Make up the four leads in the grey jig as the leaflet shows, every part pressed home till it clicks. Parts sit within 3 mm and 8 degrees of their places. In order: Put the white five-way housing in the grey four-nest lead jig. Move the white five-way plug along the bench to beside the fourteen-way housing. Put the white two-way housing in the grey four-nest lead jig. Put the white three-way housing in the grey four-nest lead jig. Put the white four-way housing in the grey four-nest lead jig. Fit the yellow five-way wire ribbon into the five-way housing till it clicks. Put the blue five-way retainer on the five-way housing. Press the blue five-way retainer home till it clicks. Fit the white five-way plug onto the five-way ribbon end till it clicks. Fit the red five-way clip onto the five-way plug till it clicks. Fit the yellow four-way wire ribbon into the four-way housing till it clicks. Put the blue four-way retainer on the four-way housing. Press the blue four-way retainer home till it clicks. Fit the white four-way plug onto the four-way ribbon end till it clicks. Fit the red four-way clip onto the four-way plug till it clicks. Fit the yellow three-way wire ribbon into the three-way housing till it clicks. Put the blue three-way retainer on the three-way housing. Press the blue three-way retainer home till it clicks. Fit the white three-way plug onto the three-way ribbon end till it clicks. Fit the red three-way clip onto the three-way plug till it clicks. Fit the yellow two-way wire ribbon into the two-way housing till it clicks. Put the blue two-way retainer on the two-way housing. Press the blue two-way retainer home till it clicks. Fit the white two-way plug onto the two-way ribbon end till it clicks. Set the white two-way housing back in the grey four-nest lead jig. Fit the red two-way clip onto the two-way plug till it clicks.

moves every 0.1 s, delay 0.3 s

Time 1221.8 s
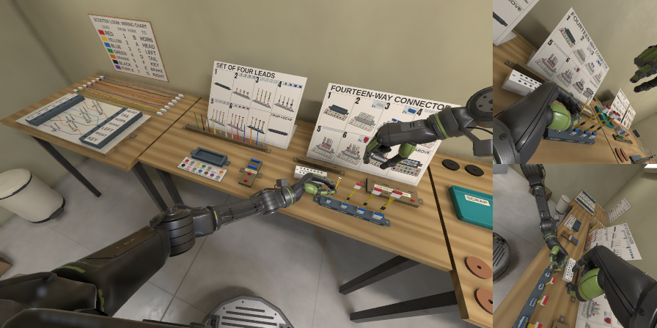C549 R585597339495600502409495541014t515527624i515568626m507543575r490540566l479539560e627556258 L569634343596505473473503404000t515460624i524447625m506447625r490457556l478458551e457608296 E506549

E374527
E357530
E352531
E359529
E378525
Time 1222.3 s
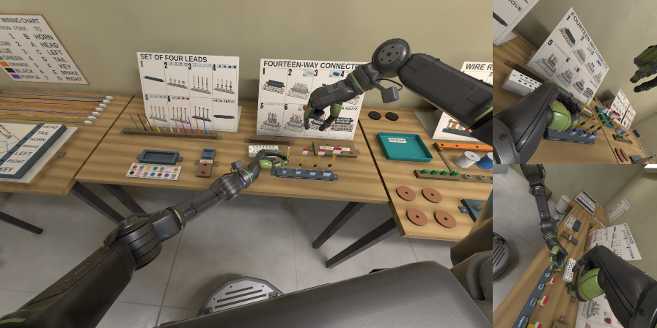C553 R544596357495600501401495510014t515527624i515568626m507543575r490540566l479539560e610555294 L528632356600505505505503400000t515460624i524447625m506447625r490457556l478458551e436606275 E484553

E406519
E441512
hold
hold
hold
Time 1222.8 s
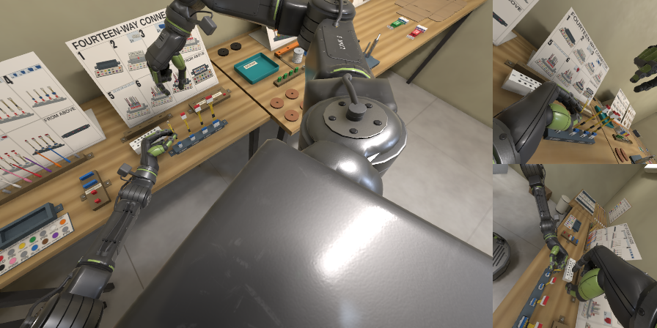C561 R449593364496600497420495441014t515527624i515568626m507543575r490540566l479539560e540552362 L438630352570505571571503430000t515460624i524447625m506447625r490457556l478458551e425604231 E443562

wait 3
E501500
E512498
E536493
E568486
E601479
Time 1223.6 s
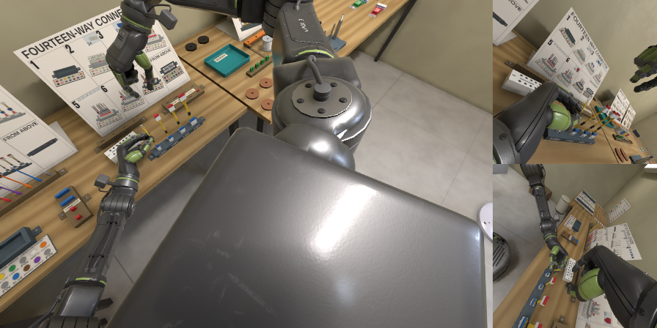C563 R430593350496600497428495430014t515527624i515568626m507543575r490540566l479539560e520551359 L420629336560505580580503440000t515460624i524447625m506447625r490457556l478458551e423603215 E437563

E627474
E643470
E647469
E640471
E622475
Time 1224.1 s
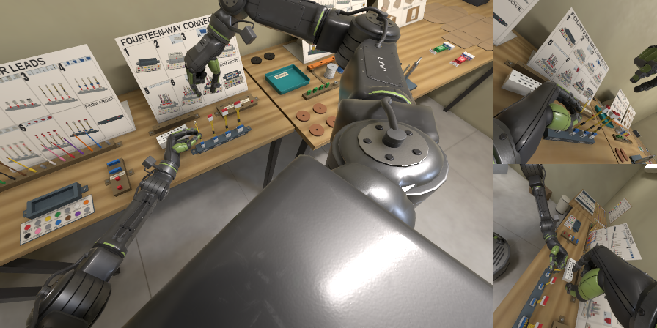C560 R470593369495600498411495454014t515527624i515568626m507543575r490540566l479539560e559552351 L457630359581505559559503419000t515460624i524447625m506447625r490457556l478458551e424603241 E464558

E594481
E559488
hold
hold
hold
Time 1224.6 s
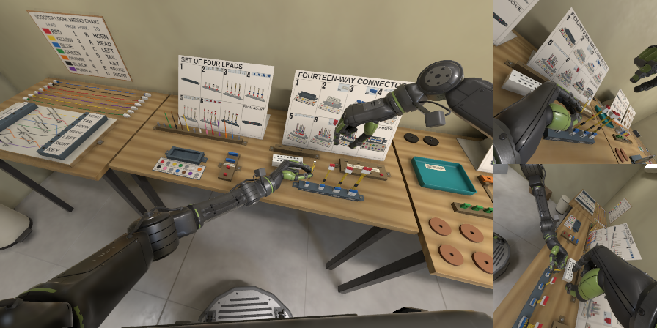C551 R571602349495600502404495527014t515527624i515568626m507543575r490540566l479539560e625561275 L555639351599505488488503401000t515460624i524447625m506447625r490457556l478458551e451613286 E502550

hold
hold
hold
R493508504500499499500t500503500i500496500
R487517509t500504500i500494500e494503515
R483522512500498498500t500504500
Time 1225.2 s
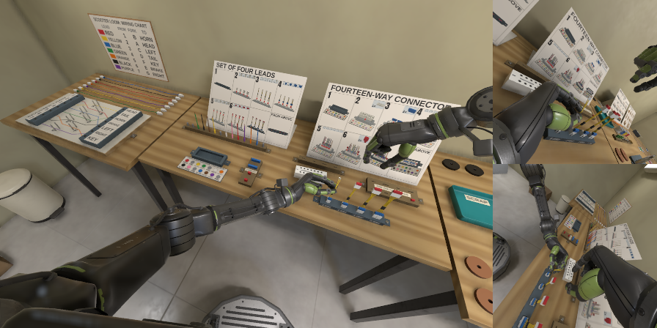C549 R585597339495600502409495542014t515527624i515568626m507543575r490540566l479539560e627556258 L569634343596505473473503404000t515460624i524447625m506447625r490457556l478458551e457608296 E506549

R482522513500498497500t500504500i501494500 Li499504499m500503499
R482523513500498497500t500504500i501494500
R484522512t500504500i501494500
R487521508500499499500t500504500i501494500
R492518504t500504500i501494499
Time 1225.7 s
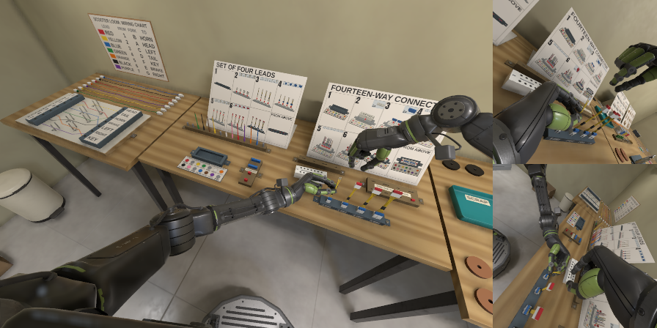C549 R578608345499600501408498539005t515532624i516561626m507543575r490540566l479539560e624558265 L569634343596505473473503404000t515460624i524447625m506447625r490457556l478458551e457608296 E506549

R496514501501499499500t500504500
R497512499t500504500i500497499 Lt501492497i499504498
R498511498t500504500i500498500
R499511498t500505500
R499506499t500504499i501496499m500500499r500500499l500500499
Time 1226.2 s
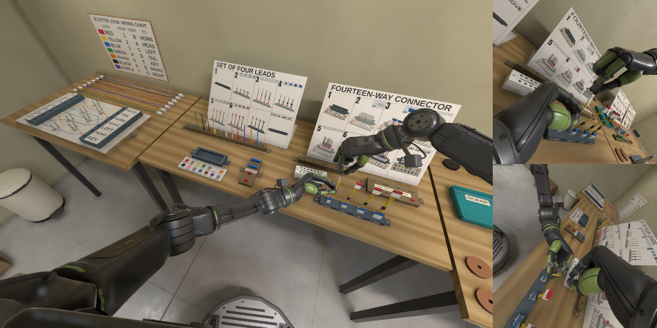C549 R574618348500600502407500537000t515538624i517552625m507543575r490540566l479539560e620563270 L569634343596505473473503404000t515460624i524447625m506447625r490457556l478458551e457608296 E506549

Rt500506498i501494498m500500497r500500497l500500498
Ri501494498l500500497
Rm500500497r500500497
Rm500500497r500501498l500501498
Rm500500497r500501498
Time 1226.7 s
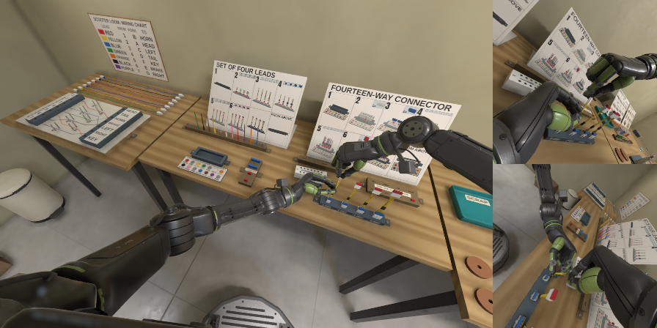C549 R573622348500600502407499537000t515540625i517552626m507544573r490540564l479539558e620565270 L569634343596505473473503404000t515460624i524447625m506447625r490457556l478458551e457608296 E506549

Rl500501499
hold
Rt500505498
Rr499501499
Rt500504498i500496498
hold
R498499497i501496499
R497500494
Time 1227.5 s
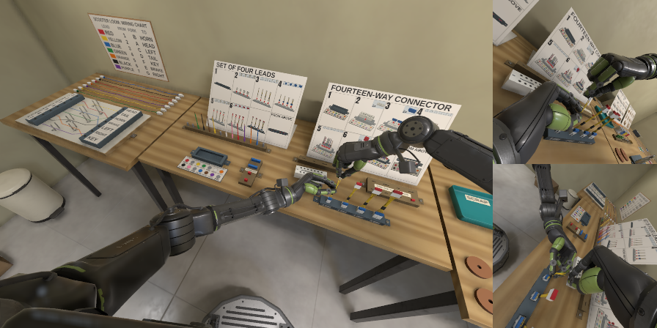C549 R573622348500600502407499537000t515540624i517551626m507544569r490541561l478540555e620565270 L569634343596505473473503404000t515460624i524447625m506447625r490457556l478458551e457608296 E506549

R496498492
R495496492
R495495492
R496496492
R497497494
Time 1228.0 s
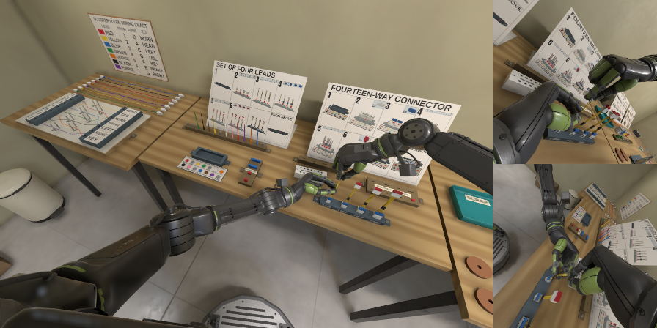C549 R573622346500600502407500537000t515540624i517551626m507544569r490542561l478540555e620565269 L569634343596505473473503404000t515460624i524448625m506447625r490457556l478458551e457608296 E506549

R497498496
Rt500504499i500497499
hold
R500498500
R500498502i501497499
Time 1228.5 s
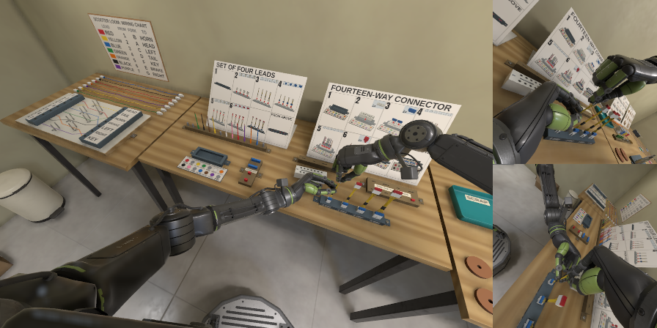C549 R571621343500600502407499537000t515540624i517551626m507544569r490542561l478540555e622564267 L569634343596505473473503404000t515460624i524448625m506447625r490457556l478458551e457608296 E506549

R500497503e498497505 Lt501493498m500504498
R500497502
hold
hold
hold
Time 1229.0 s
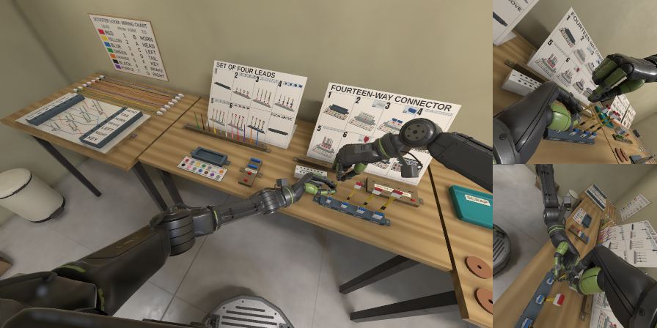C549 R572620345500600502407500537000t515540624i517551626m507544569r490542561l478540555e621564267 L569634343596505473473503404000t515460624i524448625m506447625r490457556l478458551e457608296 E506549

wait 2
Lt500495498i499502499m500503498
Lt500496499m500502499r500500501l501500501
Lt500497499i500501500r500501502l501501502
Lt500498499m499501499r500501502l501501503
Li500501500r500501502
Lt500498500r500501502l500501502
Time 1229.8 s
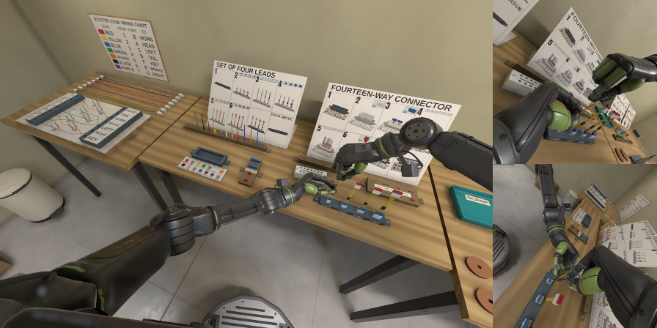C549 R572620345500600502407499537000t515540624i518552626m507544569r490542561l478540555e621563268 L569634343596505473473503404000t515461624i524447625m507447625r490457557l478459552e457608296 E506549

Rt500503499 Lt500499500m500501500r500501502l500501502
Ri500497499 Lr500501502
Lr500500501
Lt500499500i500501500m500500499r500500499
Lt500501500i500499500m500499500l500500499
Lt500503500i500496500m500497500
Lt500505500i500493500m500495500
Lt500510500i500488500m500489500r500500502l501500502
Lr500499503
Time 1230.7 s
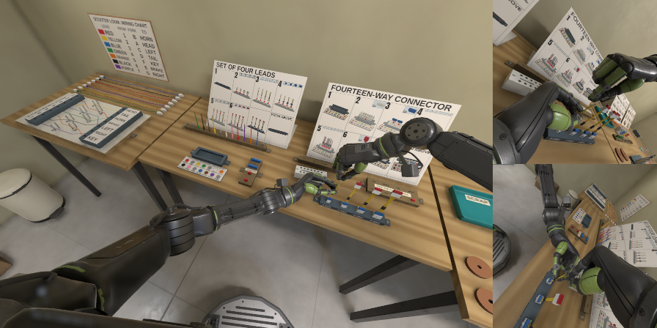C549 R572620345500600502407499537000t515540624i517552626m507544569r490542561l478540555e621563268 L569634343596505473473503404000t515462625i524447626m506446625r490459560l478460555e457608296 E506549

Lm500493501r500500503
Lr500500502l500500502
Lr500500502
Lr500500502l500500502
hold
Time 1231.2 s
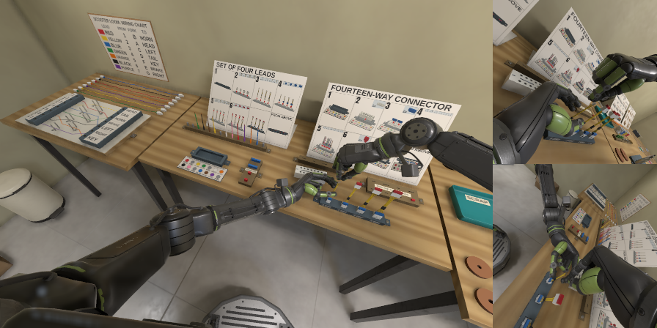C549 R572620345500600502407499537000t515540624i517552626m507544569r490542561l478540555e621563268 L569634343596505473473503404022t515472624i524434625m506435625r490459563l479460556e457608296 E506549

Lr500501501
Lr500501501l500500501
hold
R499496500 L497499500
R499485500 L489499502
R499472500500501500500t500503498 L479498504
R501463499500503500500 L470497502
R504460499500506500500 L466495495
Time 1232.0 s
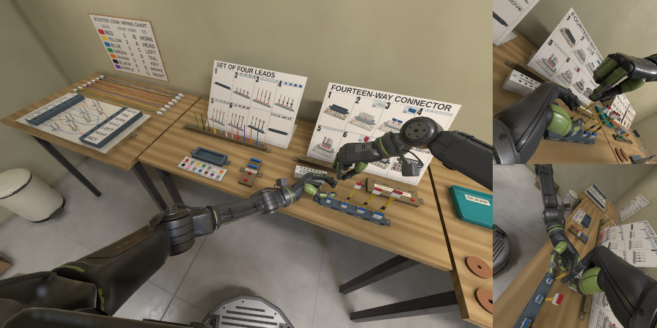C549 R572619345500600502407500537000t515540624i517552626m507544569r490542561l478540555e621563268 L568634343596505473473503404024t515473624i524434625m506434625r490460566l478461559e456608296 E506549

R508469496500512500500 L463491483
R511481493500516500500 L461487472
R513491491500518500500 L461486465
R513495491500518500500e508494482 L461485464
R513497492500518501500e507493483 L459486465500501501500
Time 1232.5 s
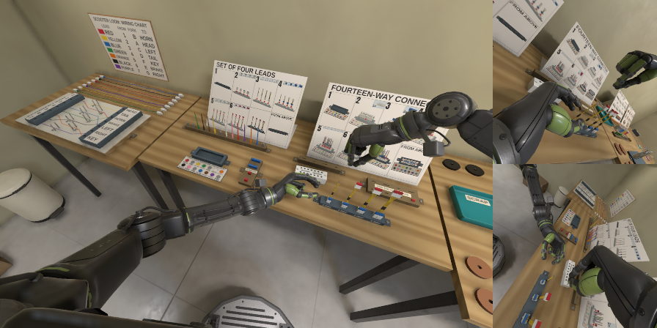C549 R575602344500600502413499549000t515540623i517551626m507544569r490542561l478540555e624557264 L551631340596505473473503404024t515473624i524434625m506434625r490460566l478461559e439610295 E506549

R512497493500518501500 L457489469501501503500
R512498492500518500500 L456495479503501509500
R512498492500518500500 L455500488505501514500
R513498492500518500500 L457504494506502517500
R513498492500518500500 L459506497506502517500
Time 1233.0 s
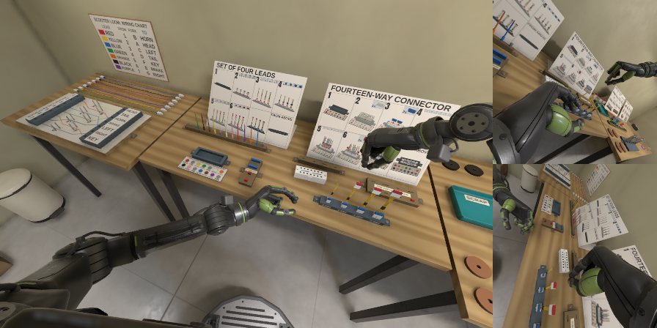C549 R582601340500600502435499576000t515540623i517551626m507544569r490542561l478540555e629554254 L529626323596511473473503404024t515473624i524434625m506434625r490460566l478461559e412612281 E506549

R512498492500517500500 L460506499506501517500
R512499492500517500500 L460507499506501518500
R513500491500518500500 L460507498506502518500
R513500491500518500500 L461506498506502518500
R513501492500518500500 L461506498506501518500
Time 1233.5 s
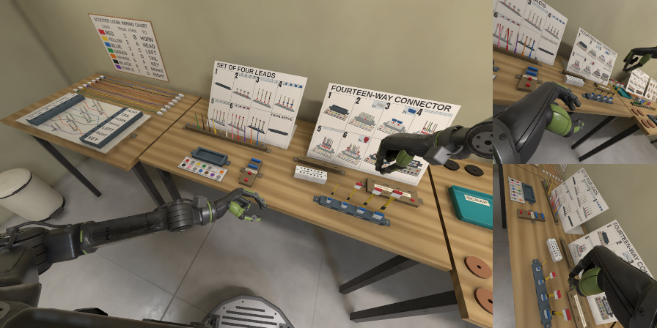C549 R590600336500600502463498593000t515540623i517551626m507544569r490542561l478540555e631553245 L506630321587543475470504405024t515473624i524434625m506434625r490460566l478461559e391596280 E506549

R512501493500518500500 L461508498506501518500
R512502492500518500500 L462511498506501518500
R513503492500518500500 L462515498506501518500e489479494
R513504492499518500500t500504500 L462520497506501518500
R513504493500518500500 L462523497506502518500
